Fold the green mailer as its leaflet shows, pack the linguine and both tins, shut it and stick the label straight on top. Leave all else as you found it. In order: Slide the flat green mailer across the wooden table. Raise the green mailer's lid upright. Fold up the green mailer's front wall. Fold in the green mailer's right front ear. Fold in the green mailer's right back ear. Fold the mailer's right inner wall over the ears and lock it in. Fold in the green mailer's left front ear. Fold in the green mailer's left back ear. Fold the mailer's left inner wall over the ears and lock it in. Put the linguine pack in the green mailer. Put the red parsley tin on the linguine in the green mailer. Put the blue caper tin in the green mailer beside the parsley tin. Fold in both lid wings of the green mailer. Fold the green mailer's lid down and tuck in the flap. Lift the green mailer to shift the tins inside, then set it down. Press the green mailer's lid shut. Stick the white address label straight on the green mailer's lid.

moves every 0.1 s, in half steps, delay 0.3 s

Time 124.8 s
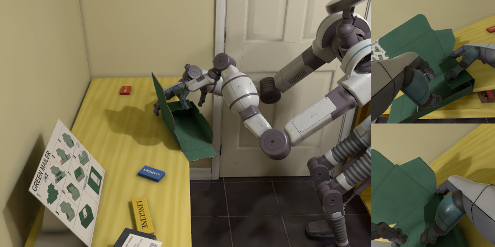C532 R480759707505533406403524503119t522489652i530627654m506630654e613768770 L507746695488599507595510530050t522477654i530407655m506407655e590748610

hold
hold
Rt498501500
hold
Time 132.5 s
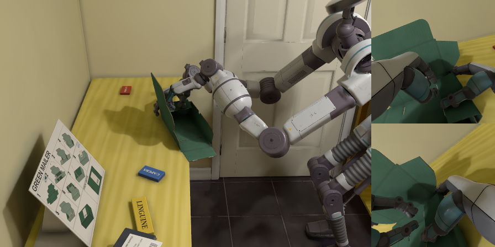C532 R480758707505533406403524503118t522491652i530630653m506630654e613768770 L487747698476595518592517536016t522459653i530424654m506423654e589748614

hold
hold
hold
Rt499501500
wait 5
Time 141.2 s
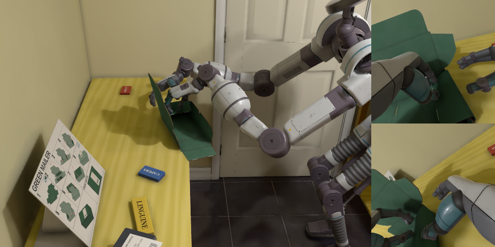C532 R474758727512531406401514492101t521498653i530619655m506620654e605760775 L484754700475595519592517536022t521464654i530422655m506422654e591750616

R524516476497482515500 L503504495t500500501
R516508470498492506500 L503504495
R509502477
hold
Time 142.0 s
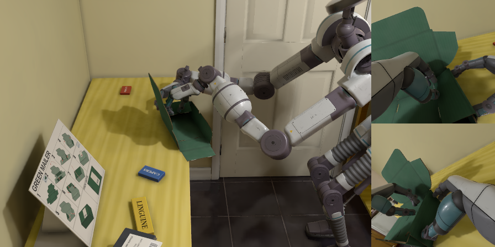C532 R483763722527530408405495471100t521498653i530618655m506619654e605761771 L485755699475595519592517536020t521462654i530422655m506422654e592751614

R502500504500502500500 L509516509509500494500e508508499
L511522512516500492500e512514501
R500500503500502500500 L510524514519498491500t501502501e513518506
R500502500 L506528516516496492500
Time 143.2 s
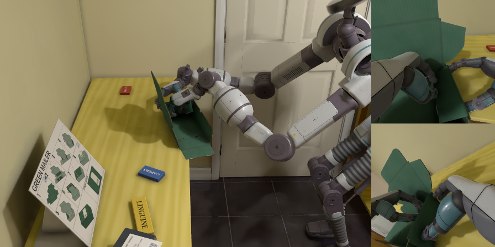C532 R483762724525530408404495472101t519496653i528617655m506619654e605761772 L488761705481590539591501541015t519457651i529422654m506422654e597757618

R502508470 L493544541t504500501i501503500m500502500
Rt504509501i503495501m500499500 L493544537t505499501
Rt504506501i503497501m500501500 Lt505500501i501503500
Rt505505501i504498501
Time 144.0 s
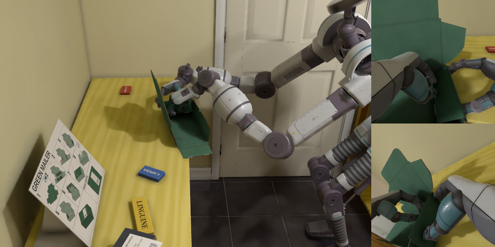C532 R483761726524530408404496473099t516497653i526618654m506616654e606761773 L487760707481590538591502542013t516456651i528422654m506424654e596757621

R500504490 L498512510e500498497
R500500500499500502500 L499500502500502500500t505505502
R501500508i502500500 L500496500
R503502520
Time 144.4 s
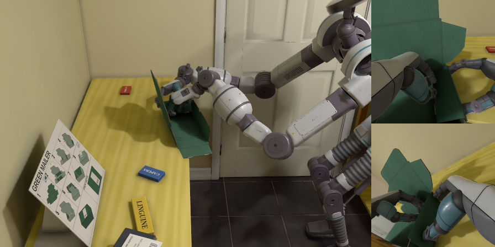C532 R483762726524531408404496474100t518497653i528618654m506617654e606762773 L487760707481590538591501543014t517456651i529422654m506422654e596757620

R502506528i501500500 Lt503505501i500499500m500499500
R503510531 Lt502504501i500499501
R501510523t500499499i500501500m500501500 Lt501504501
hold
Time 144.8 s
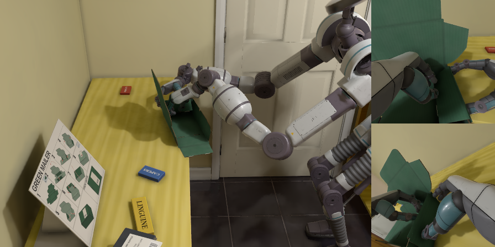C532 R483762730524530408404495474099t521498654i530618654m506617654e606761775 L487759707481590539591501542017t521460653i530423654m506422654e595756619

Rt500499500
Lt500502500
hold
Lt499501500
hold
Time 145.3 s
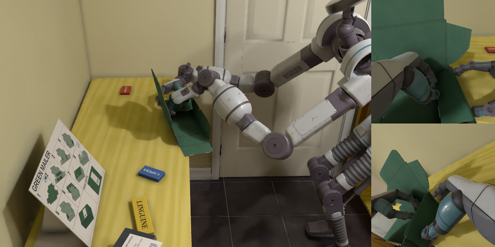C532 R483763733524530408404495474100t521497653i530618654m506618654e607761776 L487760707481590539591501542021t522463653i530422655m506421654e596756619

L498502499t499500500
hold
Lt499499500
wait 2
Ri500501500
Rt500493499i500509497m500505499 Lt500499500
Rt499479494i500523489m500516494
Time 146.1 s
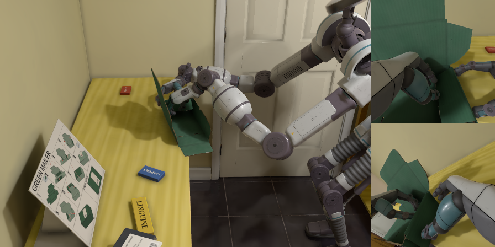C532 R483763733524530408404495474100t521498654i530619654m506618654e607761776 L487760707481590539591501542021t521463653i530422655m506421654e596756619

Rt499469487i500532483m500529487
Rt501467481i500530481m500530484
Rt500476482i500518488m500527483
Rt500488489i500511491m500515489
Rt500496495i500505496m500508493
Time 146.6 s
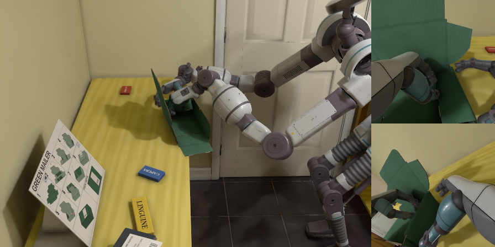C532 R483763733524530408404495474119t521463639i530653636m505648640e607761776 L487760707481590538591501542020t521462653i530422655m506421654e596756619

Rt501499497
hold
hold
R504506491
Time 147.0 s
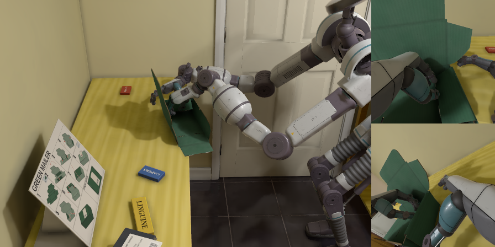C532 R483763733524530408404495474119t521456630i530660631m505660631e607761776 L487760707481590539591501542020t521462653i530422655m506421654e596756619

R511510478
R512512472 L500502500
R511506471
R509504470
R509502470
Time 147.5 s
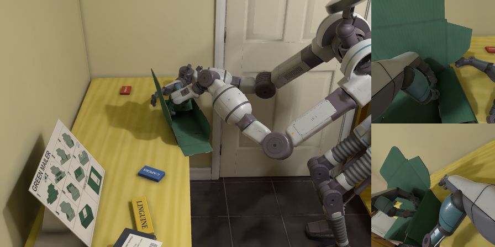C532 R485765729524530408404495474119t521456630i530660631m505660631e609763774 L487760707481590539591501542020t521462653i530422655m506421654e596756619

R508502471
R507500476
R505500486
R501500496t500499499
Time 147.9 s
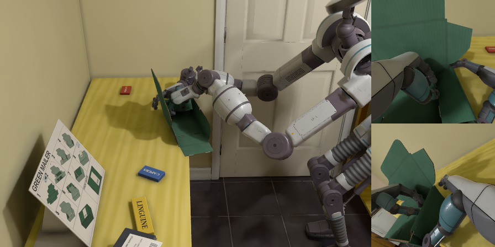C532 R487765722524530408404495474119t521456630i530660631m505660631e611766772 L487760707481590538591501542020t521462653i530422655m506421654e596756619

Lt500501500
hold
Rt500502501i500498502m500499502
Rt500506505i500494506m500495506 Lt500502500
Rt500508509i500491508m500492508
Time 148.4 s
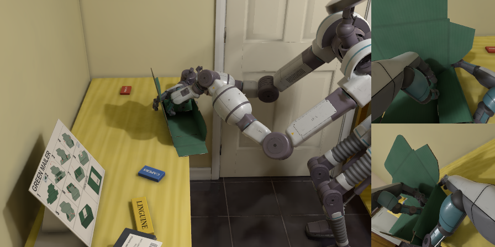C532 R487765721524530408404495473119t521456630i530660631m505660631e611767771 L487760707481590538591501542019t521461653i530422655m506421654e596756619

Rt500512511i500489510m500489510
Rt500511508i500489509m500489509
Rt500504504i500500499m500488509
Rt500497496m500489508 Lt501502501
Rm500489508
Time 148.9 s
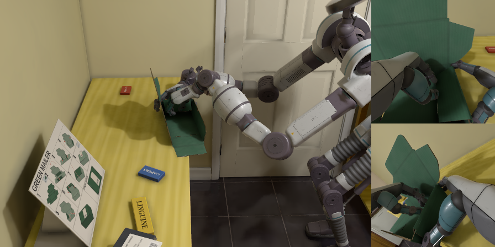C532 R487765721524530408404495473119t521464639i531650641m505649642e611767771 L487760707481590538591501542020t521462653i530422655m506421654e596756619

Rt500501499i500494505m500501498
Rt500506503i500491506m500502496
Rt500507505i500491506m500502496
Rt500504503i500495503 Lt501500500
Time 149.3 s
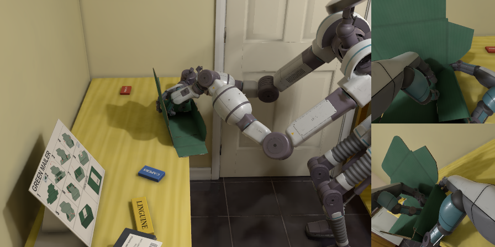C532 R487765721524530408404495474119t521461635i530651638m506640650e611767771 L487760707481590539591501542022t521464654i530422655m506421654e596756619

Rt500502502 Lt501500500
hold
Ri499498501
hold
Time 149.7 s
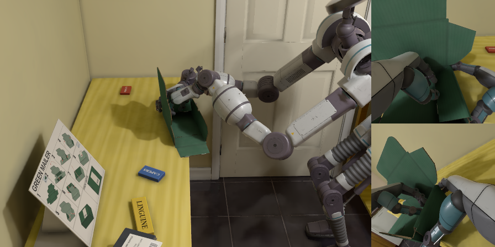C532 R487765721524530408404495474119t521466639i531645643m506643646e611767771 L487760707481590538591501542021t521463653i530422655m506421654e596756619

R500502500
hold
Lt501500500
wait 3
R499500502t500502501i499497501
hold
R499498502t500503502m500499500
Rt501504503i499497502
R500498500
R500496500i499496502m500499501 Lt501500499
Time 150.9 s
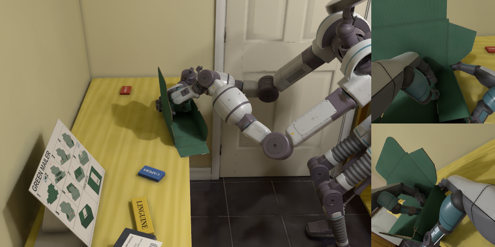C532 R487765722524530408404495474119t521466639i530644644m506642646e611766771 L487760707481590539591501542021t522463653i530422655m506421654e596756619

Rt500504502i500493503m500497502
R499498502t500506503i500492504m500496503
Rt500506503i500491504m500496502
Rt500508503i500491504m500495502 Lt500499501
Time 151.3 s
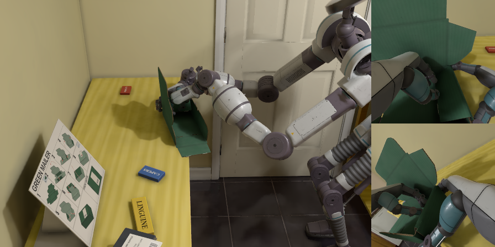C532 R487765722524530408404495474119t522470642i529643644m506641647e611766771 L487760707481590538591501542020t522462653i530422655m506421654e596756619

Rt500509503i500490505m500495502
Ri501489505m500494502 Lt499500501m500500501
Ri501488505m500494502
Rt498506502m500494502 L499502502
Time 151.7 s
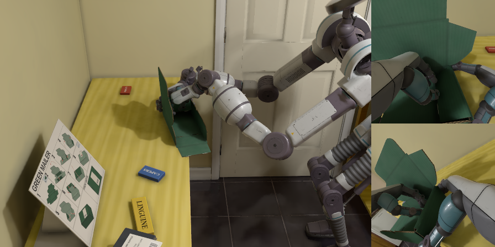C532 R487764722523530408404495474119t522475644i529642646m506638649e611766772 L487760707481590538591501542019t522462653i530422655m506422654e596756619

Rm500494502 L500508507500504500500m500499500
L499512509501508498500
L498508506
hold
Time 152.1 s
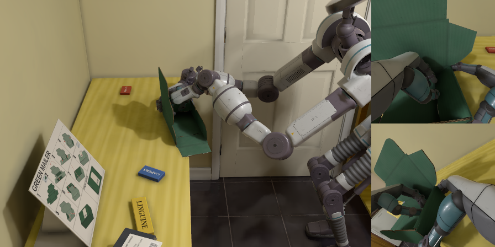C532 R487764722523530408403495474119t521475645i530641646m506638650e611766772 L487760708481590538591502541019t521462653i530422655m506423655e596756619

R500500500500500500500 L500500500500500500500t500501500m500498500
Rt499504501m500493502
hold
Lm500498500
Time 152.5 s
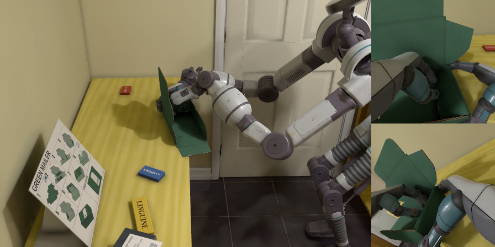C532 R487764722523530407403495475119t521475645i530641646m506638650e611767772 L487761708482590539592501539019t521461653i530422655m506422654e596757619

Lt500502500
hold
R503500500500498500500 L500500500500502500500
R503500500500496500500 L499502502498504499500m500497501
R504500498 L499506504500506497500
R504500498502496501500 L498512510500508497500
L498518516
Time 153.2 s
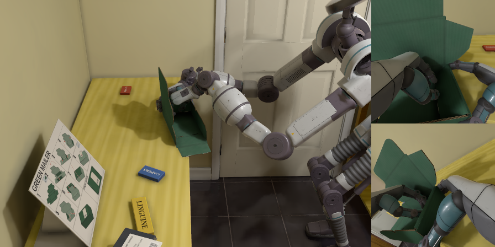C532 R487764722523530407403495475119t522476645i530641646m506638650e611766772 L487761708482590539592501539020t521462653i530422655m506422654e596756619

R501500498500496500500t497504501i501490504m500492502 L498518516
L499518519501504498500
Ri501489505 L499514519
L498512516t500499500
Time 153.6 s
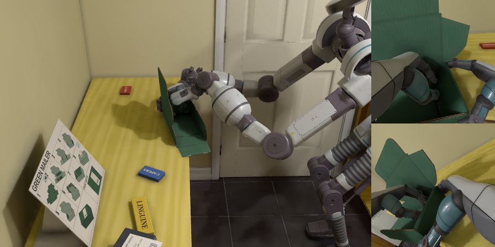C532 R487764722523531408403495474119t522476645i529641646m506638650e611766772 L487763711484591539593501536021t521463653i530422655m506422655e596757621

L500506510i500500499
Lm500499500
hold
Li500501500
